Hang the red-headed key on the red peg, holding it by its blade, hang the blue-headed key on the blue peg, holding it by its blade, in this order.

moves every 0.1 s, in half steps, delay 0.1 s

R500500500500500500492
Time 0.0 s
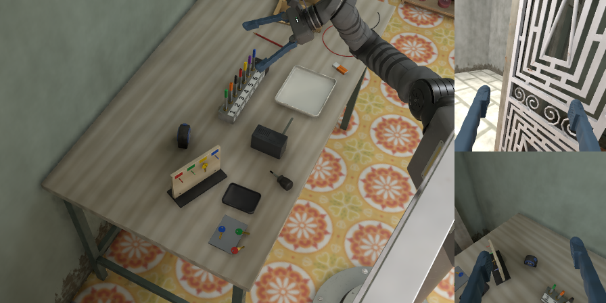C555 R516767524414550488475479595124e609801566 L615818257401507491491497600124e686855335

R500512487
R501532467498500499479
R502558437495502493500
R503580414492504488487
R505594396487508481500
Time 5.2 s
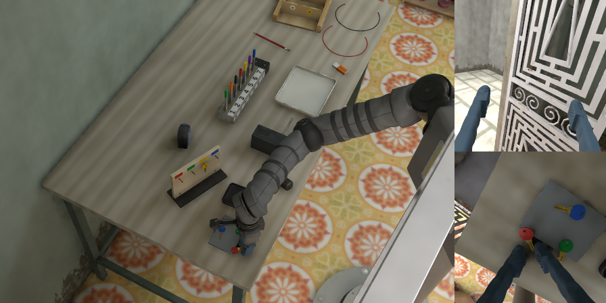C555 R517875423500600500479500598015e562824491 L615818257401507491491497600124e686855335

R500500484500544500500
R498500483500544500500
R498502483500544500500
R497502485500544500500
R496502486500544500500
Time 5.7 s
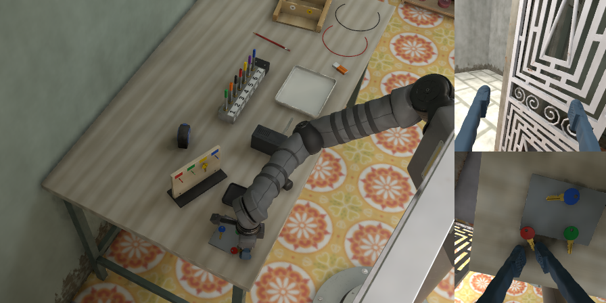C555 R516875420500600500509500600015e561823489 L615818257401507491491497600124e686855335

R494502485500544500500
R494502485500542500500
R491502485500542500500
R493502489500536500500
R495502493
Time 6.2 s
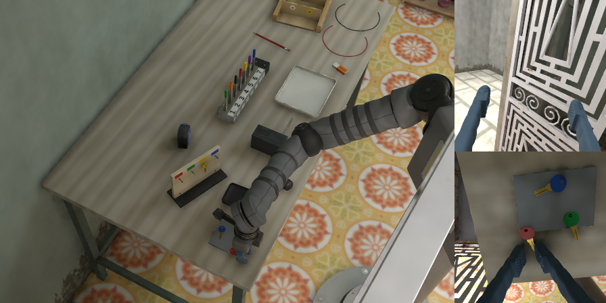C555 R515875416500600500545500589015e560821485 L615818257401507491491497600124e686855335

hold
hold
hold
R502502504499494502494
R502502507499488502500
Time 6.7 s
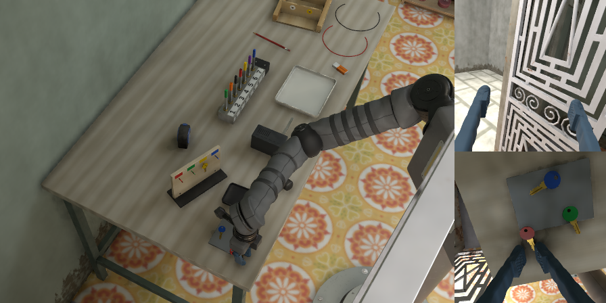C555 R515875416500600500550500586015e560821485 L615818257401507491491497600124e686855335

R502500507
R501500506
R496500505
R496500505
R493500505
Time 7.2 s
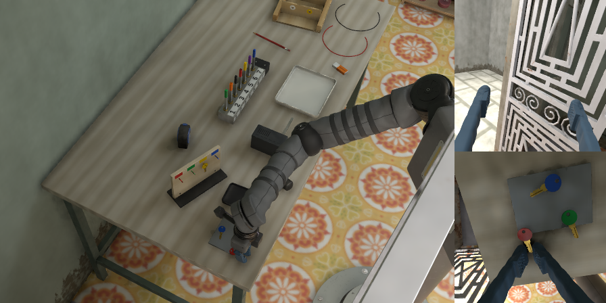C555 R515875417500600500546500589008e560821486 L615818257401507491491497600124e686855335

R491498505
R489500507
R489500507
R489500507
R489500507
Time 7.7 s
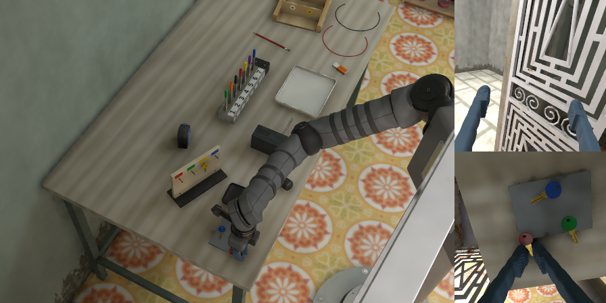C555 R513875418500600500546500589008e560821487 L615818257401507491491497600124e686855335

hold
R497502503500500500505
hold
hold
hold
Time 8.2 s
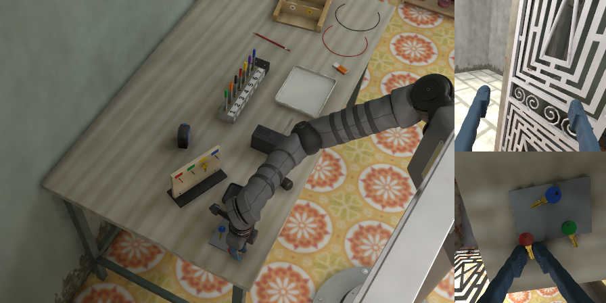C555 R512875419500600500546500589013e560821487 L615818257401507491491497600124e686855335

hold
R501500498
R503500497
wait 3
R506500499500490500500e504506498
R508500499500482500496e506508499
